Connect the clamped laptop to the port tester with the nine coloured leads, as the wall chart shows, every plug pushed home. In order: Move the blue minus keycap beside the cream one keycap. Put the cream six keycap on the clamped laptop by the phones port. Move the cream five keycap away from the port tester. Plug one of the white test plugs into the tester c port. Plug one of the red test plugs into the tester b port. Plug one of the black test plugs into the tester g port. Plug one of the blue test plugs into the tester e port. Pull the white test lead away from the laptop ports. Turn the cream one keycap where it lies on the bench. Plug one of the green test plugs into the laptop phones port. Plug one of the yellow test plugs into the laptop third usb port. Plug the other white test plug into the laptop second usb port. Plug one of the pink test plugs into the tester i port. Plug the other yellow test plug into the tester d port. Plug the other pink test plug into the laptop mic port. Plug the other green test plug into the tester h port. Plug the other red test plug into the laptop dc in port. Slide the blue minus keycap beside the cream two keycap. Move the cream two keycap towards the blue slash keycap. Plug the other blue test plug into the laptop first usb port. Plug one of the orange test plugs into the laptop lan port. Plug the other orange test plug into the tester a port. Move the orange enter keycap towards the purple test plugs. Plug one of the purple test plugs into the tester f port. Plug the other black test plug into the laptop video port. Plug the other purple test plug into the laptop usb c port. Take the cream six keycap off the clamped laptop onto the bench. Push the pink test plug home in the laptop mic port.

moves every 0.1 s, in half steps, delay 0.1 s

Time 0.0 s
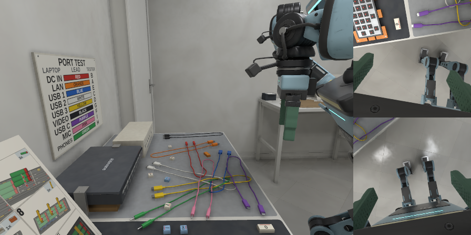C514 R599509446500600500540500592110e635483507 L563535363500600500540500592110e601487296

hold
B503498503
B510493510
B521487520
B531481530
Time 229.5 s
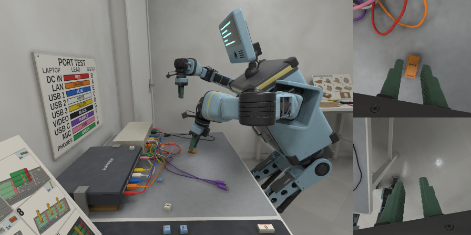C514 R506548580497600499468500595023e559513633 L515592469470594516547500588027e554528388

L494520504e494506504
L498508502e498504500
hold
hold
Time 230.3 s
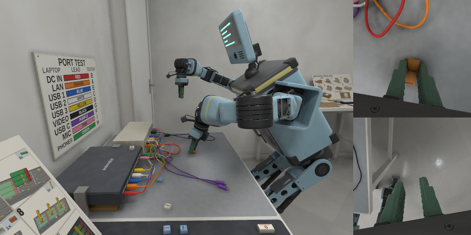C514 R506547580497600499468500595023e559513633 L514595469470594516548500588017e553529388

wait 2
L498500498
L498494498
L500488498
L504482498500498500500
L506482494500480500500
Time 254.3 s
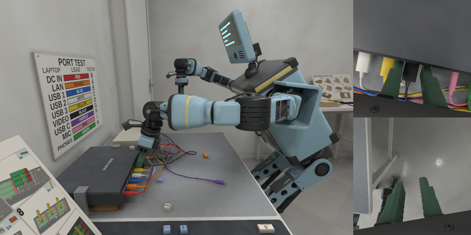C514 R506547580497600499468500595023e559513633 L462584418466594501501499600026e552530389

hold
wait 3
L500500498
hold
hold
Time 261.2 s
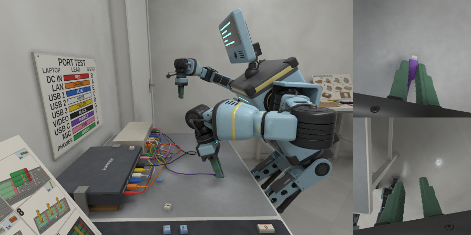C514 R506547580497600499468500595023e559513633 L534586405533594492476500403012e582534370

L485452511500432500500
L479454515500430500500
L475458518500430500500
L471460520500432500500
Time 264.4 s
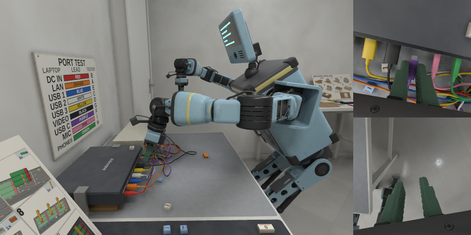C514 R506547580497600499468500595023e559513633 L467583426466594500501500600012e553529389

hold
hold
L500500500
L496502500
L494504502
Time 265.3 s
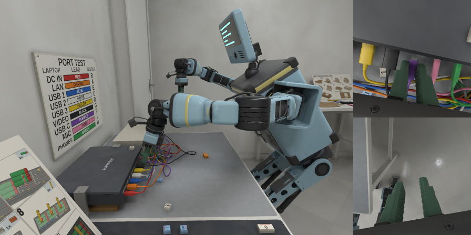C514 R506547580497600499468500595023e559513633 L465584426466594501501499600012e552530390

L490502501
L488502501
L486502499
L484502499
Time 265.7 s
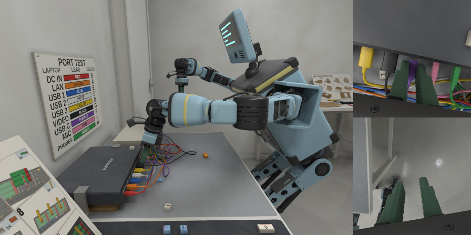C514 R506547580497600499468500595023e559513633 L464584426467594501501499600012e551530391

L482502499
L480502499
L484502499
hold
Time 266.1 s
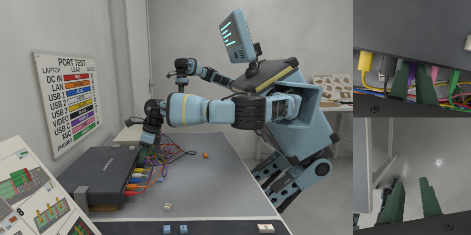C514 R507547580497600499468500595023e559513633 L463584426468595501501499600012e550530392

hold
L490502499
L496502500500498504510
L498502500500500504507
hold
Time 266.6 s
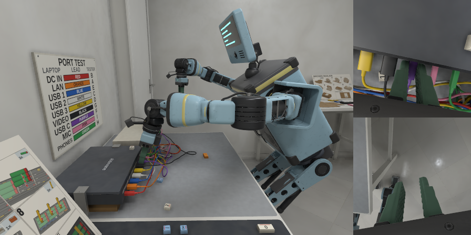C514 R506547580497600499468500595023e559513633 L463584426467594501501499600021e550530391

hold
L500496500
L500484500
L500468500
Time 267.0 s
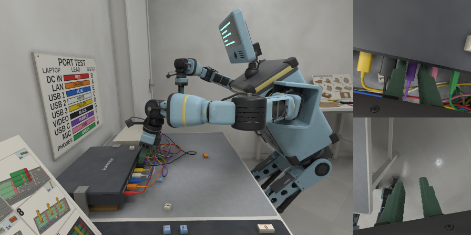C514 R506547580497600499468500595023e559513633 L463584426466594501501499600019e550530391

L504454498e502476498
L506446502500500500508e504474500
L497442518e489474515
L481446537e476474532
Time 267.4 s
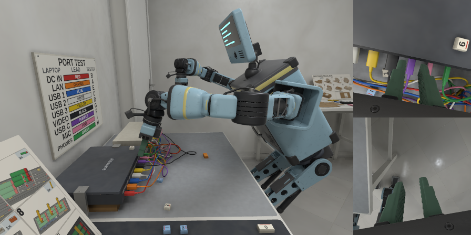C514 R506547580497600499468500595023e559513633 L463573427466594501501499600027e550525392

L466462556e460478551
L457482565498502500500
L464494554
L476498534
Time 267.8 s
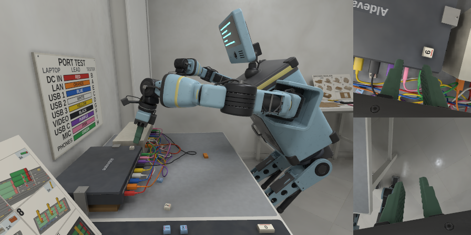C514 R506547580497600499468500595023e559513633 L456566439466594501503500600027e542522404

L487498515
hold
L500500500
hold
hold
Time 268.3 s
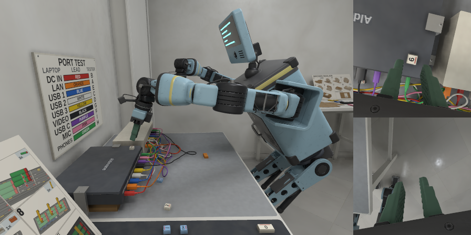C514 R506547580497600499468500595023e559513633 L454566442466594501502500600027e540522406

hold
L496512500500498500500
L492526499500496500500
L488540499500496500500
L486546499
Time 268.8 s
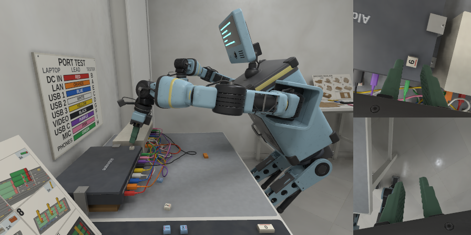C514 R506547580497600499468500595023e559513633 L452571442466594500500500600027e539524407

L490536501
L496520502
L498508500
hold
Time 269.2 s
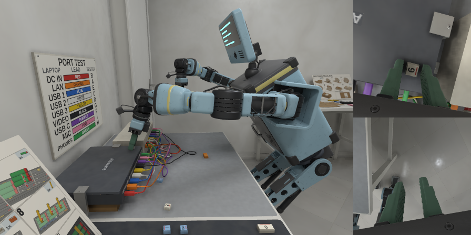C514 R506547580497600499468500595023e559513633 L451577442466594500500500600027e538527408

hold
L500500498500500500486
hold
hold
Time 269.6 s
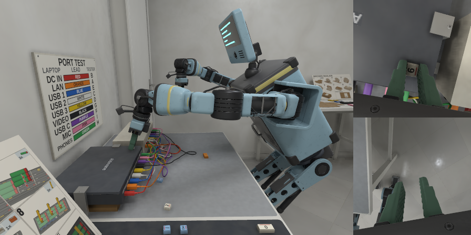C514 R506547580497600499468500595023e559513633 L451577442466594500500500600018e538527408

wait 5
L498500502
hold
hold
hold
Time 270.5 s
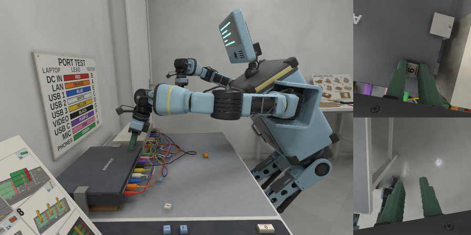C514 R506547580497600499468500595023e559513633 L450577442466594500500500600018e538527408

L504480500
Re500500500 L514462503e506476494
L543464509500508500500e524474468
L573478513500520498500e538482446
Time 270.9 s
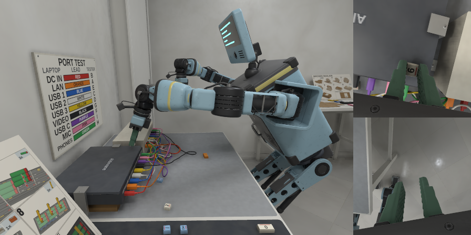C514 R506547580497600499468500595023e559513633 L455571443465594501502500600018e541523405

L587490514500528498500
L593498516500532498500
L595504519500536498500
L595504519500536498500
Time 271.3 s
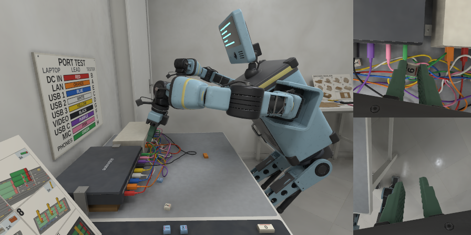C514 R506547580497600499468500595023e559513633 L475570447467594508526501597018e551523392

L595508519500536498500e545506455
L591514516502534498500e545506459
L571532513502530498500
L550550507500524498500
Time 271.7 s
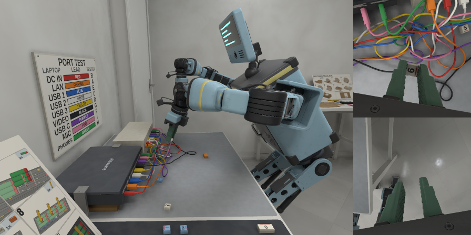C514 R506547580497600499468500595023e559513633 L494573450470594517549500587018e560526383

L528550504500514498500
L514540501
L506522500
hold
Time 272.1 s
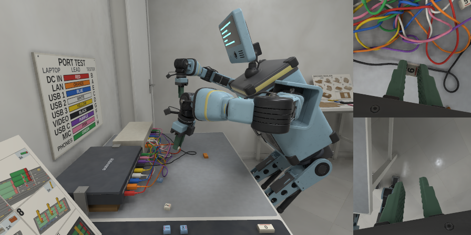C514 R506547580497600499468500595023e559513633 L498582450472594518554500584018e562529381

hold
L496512504
L491524507
L487532509500500502500
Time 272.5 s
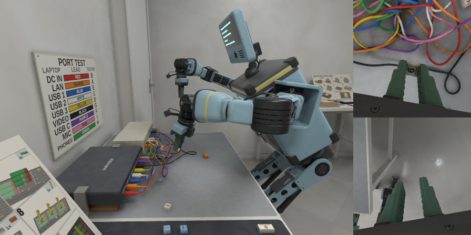C514 R506547580497600499468500595023e559513633 L497584451472594518554500584018e561530382

L487536509
L492540505
L496540504e496508502
L498528502
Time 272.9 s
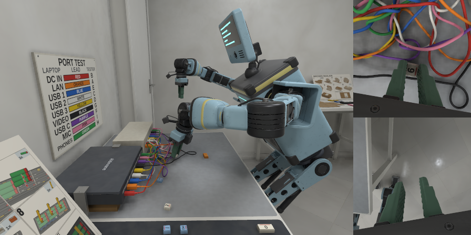C514 R506547580497600499468500595023e559513633 L495593452471594518554500584018e559533383

L500514500500500500510
L500506500500500500506
hold
hold
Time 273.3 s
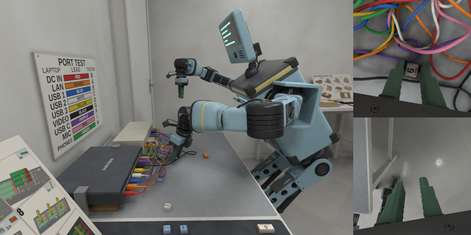C514 R506547580497600499468500595023e559513633 L495595453471594518554500584024e559533383

L498498500
L500480498
L502460498
L508452497
L510456495
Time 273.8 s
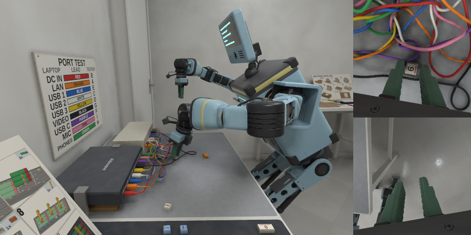C514 R506547580497600499468500595023e559513633 L495589452471594518554500584024e560531382

L506474494
hold
hold
L508476501
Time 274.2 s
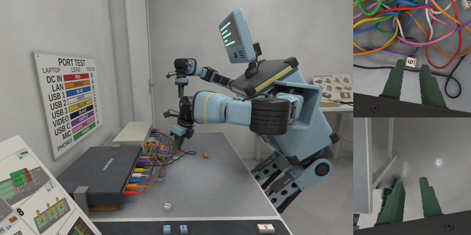C514 R506547580497600499468500595023e559513633 L496584451471594518554500584024e561530382

L518450499500498498500
L528428498496488494500e508464499
L534416498493476487540e497452510
L534408498491472485540e491450517
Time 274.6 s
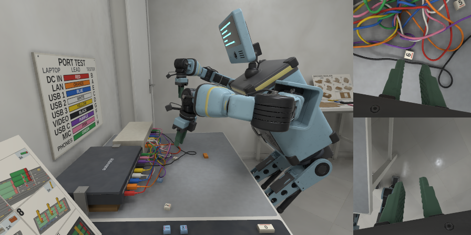C514 R506547580497600499468500595023e559513633 L501572451473595515548500587024e562523382

L534408498493472483540e491452519
L534408498493470481540e491450521
L534408498493470481540e490450525
L536406500495470482539e494448526
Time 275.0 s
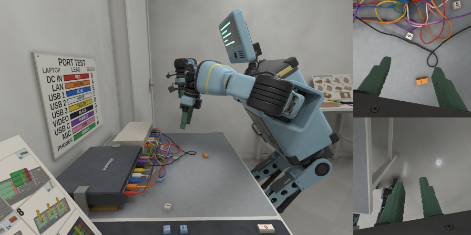C514 R506547580497600499468500595023e559513633 L509552451483598505528500596076e560513386

L536408502497472484500
L532414502497474484500
L528426500497476486500
L522442502499484490500
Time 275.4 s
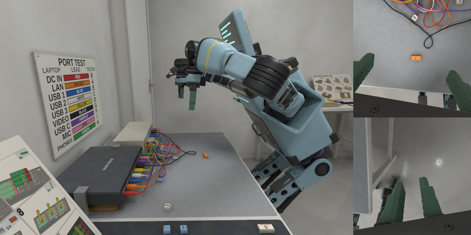C514 R506547580497600499468500595023e559513633 L516534451493600501510500599108e560505390

L516460501500492494500
L508480501
L502494500
hold
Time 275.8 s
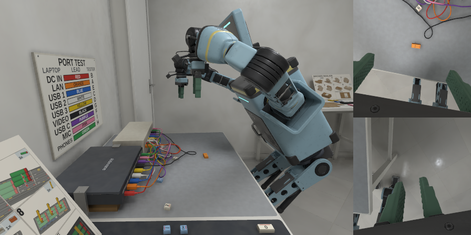C514 R506547580497600499468500595023e559513633 L519525451498600500502500600108e560501393

hold
L480516493500500504460
L459534483499500508460
L440550476499500512460e497522490
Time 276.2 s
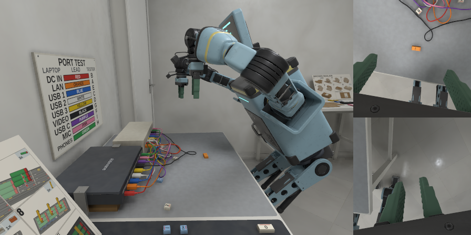C514 R506547580497600499468500595023e559513633 L515528449496600500502500600086e559503392

L428558473501500514460e497524490
L426560473501500516460
L424560471501500516462
L424562471499500516500
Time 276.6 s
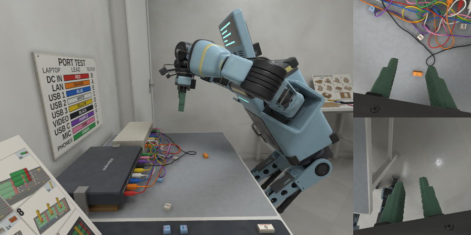C514 R506547580497600499468500595023e559513633 L499541443485599500502500600028e558509390

L424562471499500516500
L424560471501500516500
L426562473501500516500e490526499
L427568477501500516500e490524501
